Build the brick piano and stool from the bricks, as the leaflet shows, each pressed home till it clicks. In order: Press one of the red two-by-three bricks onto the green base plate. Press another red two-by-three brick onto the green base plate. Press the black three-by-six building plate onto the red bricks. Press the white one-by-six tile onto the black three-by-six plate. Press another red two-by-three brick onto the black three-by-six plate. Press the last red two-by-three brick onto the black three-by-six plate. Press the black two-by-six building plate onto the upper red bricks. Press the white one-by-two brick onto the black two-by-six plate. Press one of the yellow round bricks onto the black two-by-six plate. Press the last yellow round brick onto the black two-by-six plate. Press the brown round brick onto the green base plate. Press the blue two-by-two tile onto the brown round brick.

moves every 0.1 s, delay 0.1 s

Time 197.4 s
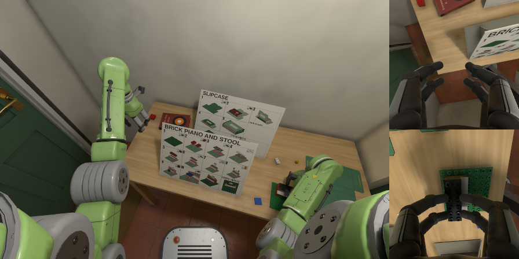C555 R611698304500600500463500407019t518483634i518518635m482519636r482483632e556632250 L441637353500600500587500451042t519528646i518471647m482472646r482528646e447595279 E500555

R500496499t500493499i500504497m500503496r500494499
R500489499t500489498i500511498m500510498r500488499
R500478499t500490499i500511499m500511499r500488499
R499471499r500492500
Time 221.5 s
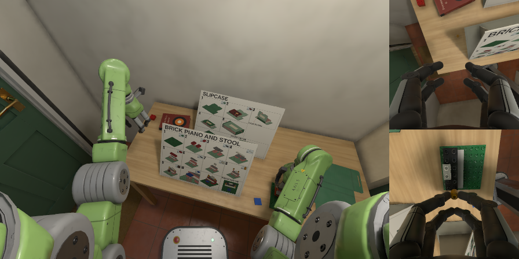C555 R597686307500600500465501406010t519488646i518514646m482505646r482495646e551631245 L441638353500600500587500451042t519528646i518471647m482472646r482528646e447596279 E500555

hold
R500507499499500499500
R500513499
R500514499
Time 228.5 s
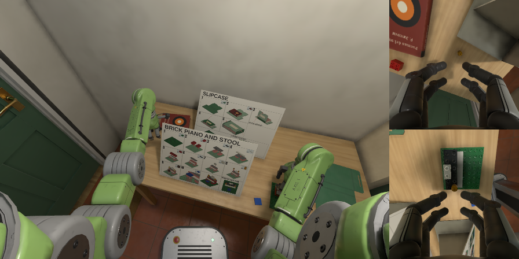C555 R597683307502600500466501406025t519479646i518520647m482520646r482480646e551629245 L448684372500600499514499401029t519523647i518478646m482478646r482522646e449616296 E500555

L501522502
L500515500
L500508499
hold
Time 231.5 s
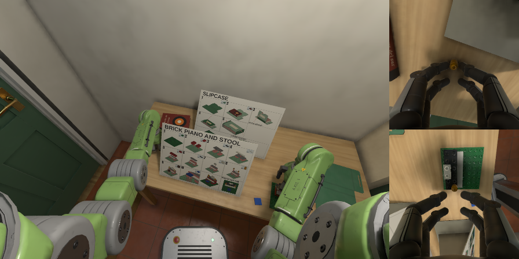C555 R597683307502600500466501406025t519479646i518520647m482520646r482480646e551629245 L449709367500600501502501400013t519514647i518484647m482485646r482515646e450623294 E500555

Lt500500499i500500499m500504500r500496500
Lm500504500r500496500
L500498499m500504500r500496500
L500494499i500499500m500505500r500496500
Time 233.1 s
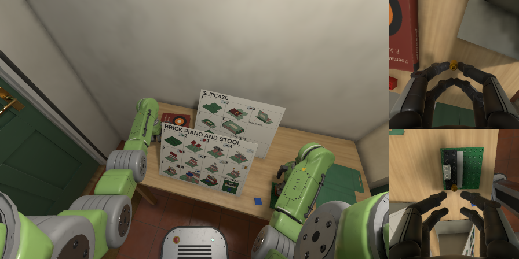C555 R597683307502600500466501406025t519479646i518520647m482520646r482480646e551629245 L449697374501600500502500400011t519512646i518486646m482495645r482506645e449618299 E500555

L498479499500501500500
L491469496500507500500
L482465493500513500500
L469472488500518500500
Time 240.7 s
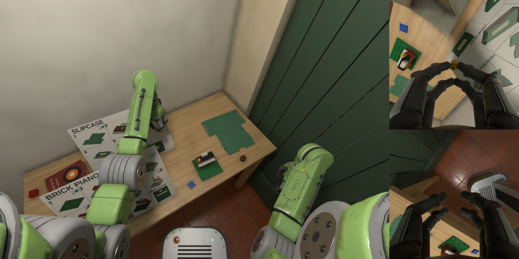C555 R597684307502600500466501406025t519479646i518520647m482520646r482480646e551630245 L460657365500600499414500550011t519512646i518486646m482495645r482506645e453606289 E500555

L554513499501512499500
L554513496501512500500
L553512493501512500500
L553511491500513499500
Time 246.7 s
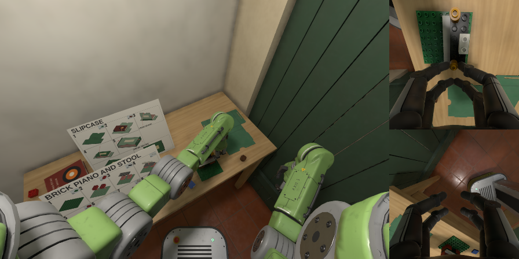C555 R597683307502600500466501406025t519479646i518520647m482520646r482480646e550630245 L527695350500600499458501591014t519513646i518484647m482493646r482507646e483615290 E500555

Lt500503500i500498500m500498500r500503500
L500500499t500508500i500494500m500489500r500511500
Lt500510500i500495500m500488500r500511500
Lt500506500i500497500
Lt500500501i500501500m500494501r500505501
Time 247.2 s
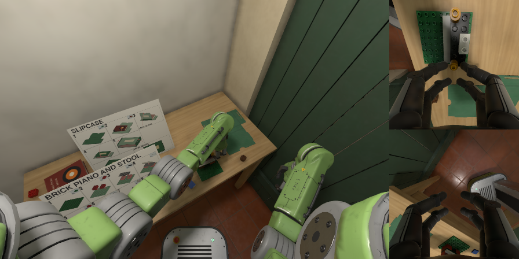C555 R597683307502600500466501406025t519479646i518520647m482520646r482480646e550630245 L527694350500600499458501591026t519521646i518479647m482485646r482515646e483615290 E500555

Lt500498500i500501500
Lt500498500i500501500
L499499499
hold
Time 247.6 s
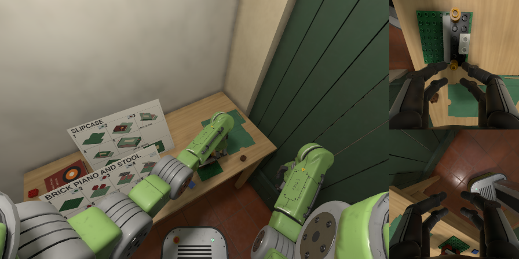C555 R597683307502600500466501406025t519479646i518520647m482520646r482480646e550630245 L527694350500600499458501591026t519521647i518479647m482480647r482520647e483615290 E500555

L499497499
L500493500
L500487500
L500481499
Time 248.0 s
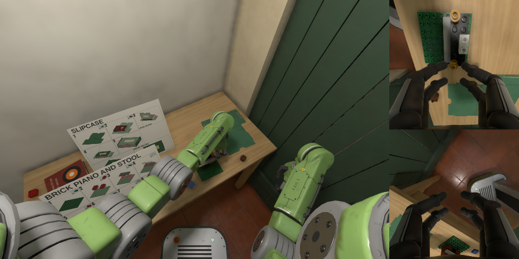C555 R597683307502600500466501406025t519479646i518520647m482520646r482480646e550630245 L527693350500600499458500591026t519521647i518479646m482480647r482520647e483615289 E500555

L499480499
L499481499
L499486499
hold
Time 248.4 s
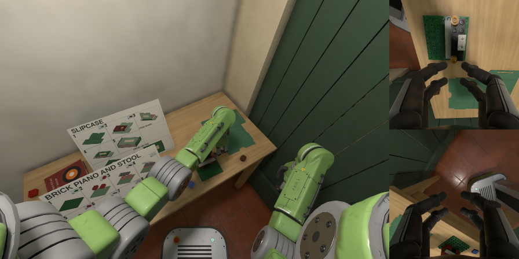C555 R597683307502600500466501406025t519479646i518520647m482520646r482480646e550630245 L527685350500600500458500591026t519521647i518479646m482480647r482520647e482614288 E500555

hold
L500501499
hold
hold
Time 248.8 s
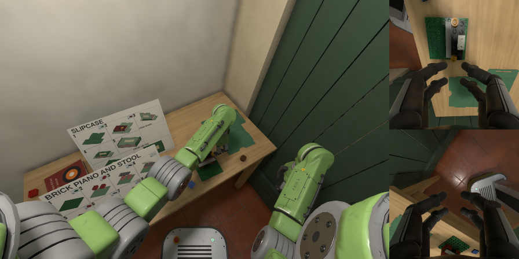C555 R597683307502600500466501406025t519479646i518520647m482520646r482480646e550630245 L527683350500600499458501591026t519521647i518479646m482480647r482520647e482613288 E500555

R491501511500503500500t500497500i500503499m500504500r500496500
R482501525500506500500t500491500i500509499m500509500r500491500
R474501536500508500500t500491500i500510500m500510500r500490500
R470501541501509501500t500493500
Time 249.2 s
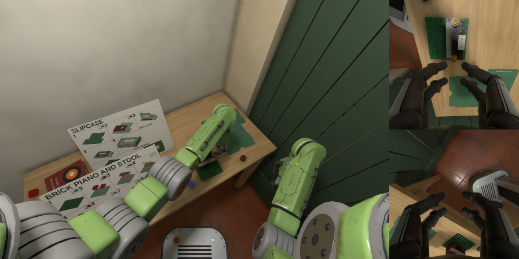C555 R592683314502600500461500408035t519474646i518525646m482525646r482475646e552630247 L527683350500600499458500591026t519521647i518479646m482480647r482520647e483613289 E500555

R468501544501510501500
R468500545501511501500
R468500545501511501500
R468502545501511501500
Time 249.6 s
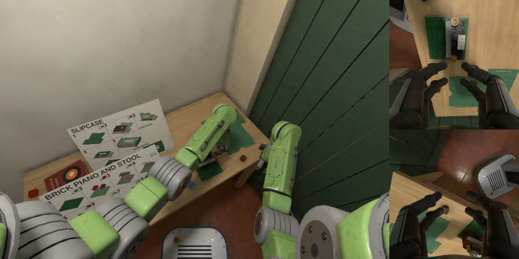C555 R579684332501600499448500414045t519469646i518530647m482530646r482470646e554631258 L527683350500600499458500591026t519521647i518479646m482480647r482520647e482613288 E500555

R469504543501510501500
R473507539501509501500
R478512530501508501500
R484517521501507501500
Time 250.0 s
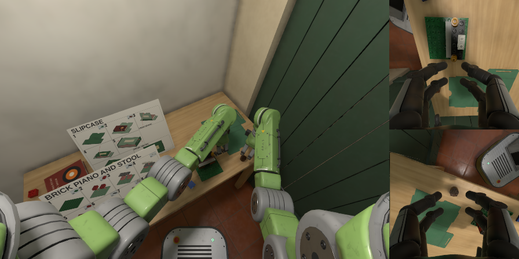C555 R567686349500600499437500422045t519469646i518530647m482530646r482470646e554629272 L527683350500600499458501591026t519521647i518479646m482480647r482520647e483613288 E500555

R491519511
R497517503
R500511499
hold
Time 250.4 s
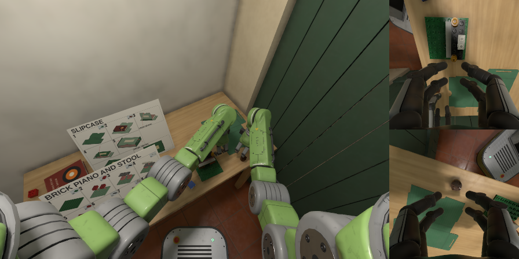C555 R564693353500600499433499425045t519469646i518530647m482530646r482470646e554630278 L527683350500600499458501591026t519521647i518479646m482480647r482520647e483613288 E500555

hold
hold
R501503497500507500500
R502506494500514500500
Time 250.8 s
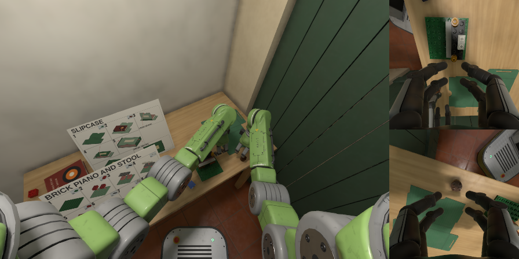C555 R564693353500600500433500426045t519469646i518530647m482530646r482470646e554630277 L527683350500600499458501591026t519521647i518479646m482480647r482520647e483613288 E500555

R503507492500517499500
R503507492501517499500
R503507492501517500500
R503507492500517500500
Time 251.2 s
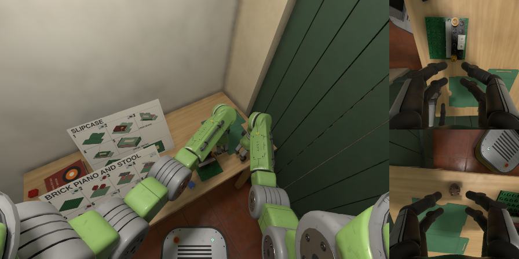C555 R566696351500600500417500444045t519469646i518530647m482530646r482470646e554632275 L527683350500600499458501591026t519521647i518479646m482480647r482520647e482613288 E500555

R503506493500517500500
R503507493500517500500
R503507493500517500500
R503506492500517500500
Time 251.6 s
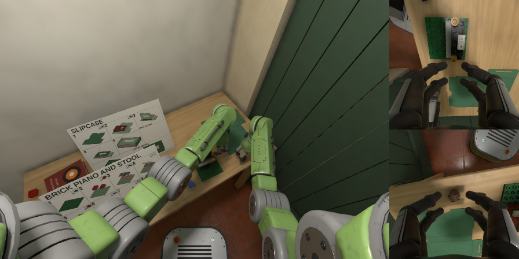C555 R567699348500600500406500466045t519469646i518530647m482530646r482470646e554633272 L527683350500600499458501591026t519521647i518479646m482480647r482520647e483613288 E500555

R503507492500516500500
R503508493500515499500
R502513496500510499500
R500518498
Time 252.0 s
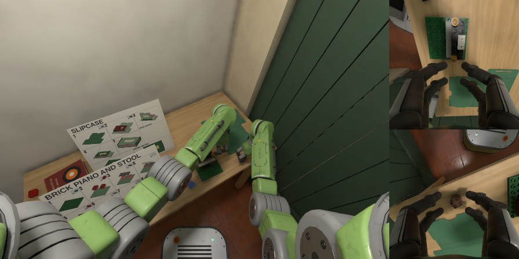C555 R568701346501600500401501488045t519469646i518530647m482530646r482470646e554635270 L527683350500600499458501591026t519521647i518479646m482480647r482520647e483613288 E500555

R499517498
R499511499
R500507499
R500504500
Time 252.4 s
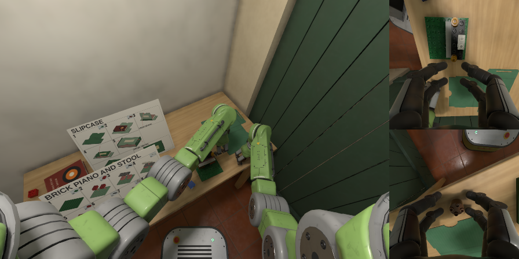C555 R568707345501600500401501489045t519469646i518530647m482530646r482470646e554636270 L527683350500600499458501591026t519521647i518479646m482480647r482520647e482613288 E500555

hold
R499501499
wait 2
Rm500496501r500505501
Rm500497501r500503501
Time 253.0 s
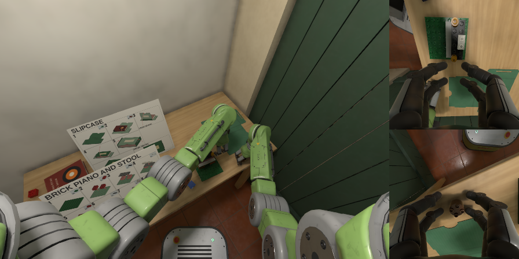C555 R568708345501600500401501489045t519469646i518530647m482530646r482470646e554636270 L527683350500600499458501591026t519521647i518479646m482480647r482520647e483613288 E500555

Rm500497501r500503501
Rm500497501r500503501
Rm500497501r500503501
Rm500497501r500503501
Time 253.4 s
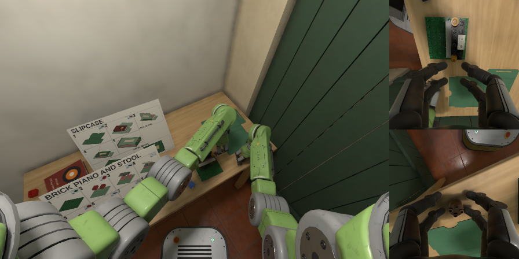C555 R568708345501600500401501489045t519469646i518530647m482527648r482474648e554636270 L527683350500600499458501591026t519521647i518479646m482480647r482520647e483613288 E500555

Rm500497501r500504501
Rm500496501r500504501
Rm500495500r500505500
Rm500495500r500506499
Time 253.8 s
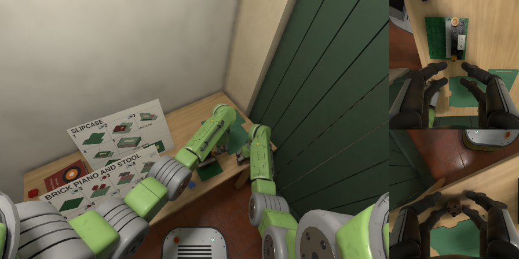C555 R568708345501600500401501489045t519469646i518530647m482523649r482478649e554636270 L527683350500600499458501591026t519521647i518479646m482480647r482520647e483613288 E500555

Rm500494499r500507499
Rm500494499
R500500499
R499497499500499501500
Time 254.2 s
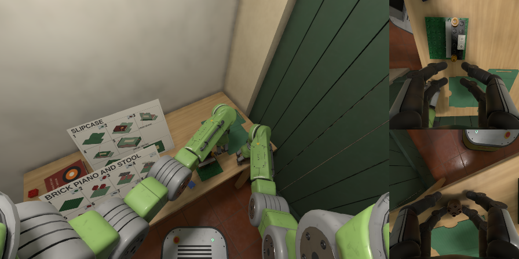C555 R568708345501600500401501489045t519469646i518530647m482522649r482479649e554636270 L527683350500600499458501591026t519521647i518479646m482480647r482520647e483613288 E500555

R499494498
R499489498501499501500
R499485499
R499480500
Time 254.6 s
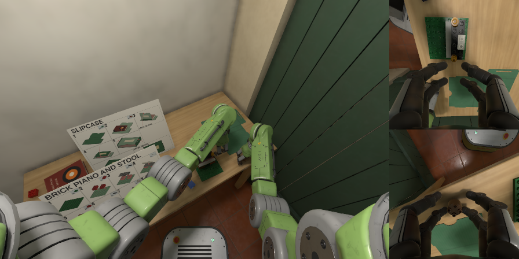C555 R568705345500600501401500488045t519469646i518530647m482522649r482479649e554636269 L527683350500600499458501591026t519521647i518479646m482480647r482520647e482613288 E500555

R500478499
R500485499
hold
R499500499
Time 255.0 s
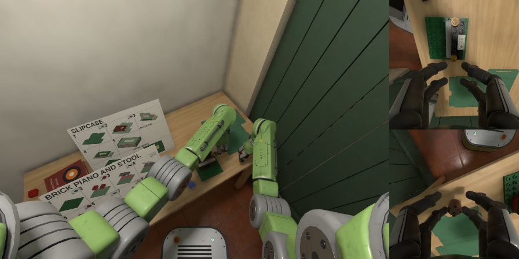C555 R568698345500600501401500488045t519469646i518530647m482522649r482479649e554635269 L527683350500600499458501591026t519521647i518479646m482480647r482520647e483613288 E500555

R499500500
hold
hold
L499490499
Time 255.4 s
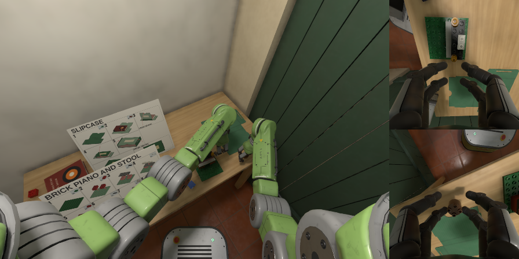C555 R568697345499600501401500488045t519469646i518530647m482522649r482479649e554635269 L527683350500600499458501591026t519521647i518479646m482480647r482520647e482613288 E500555

L500478499
L500465499502497500500
L499458498502494500500
L499450499503492500500
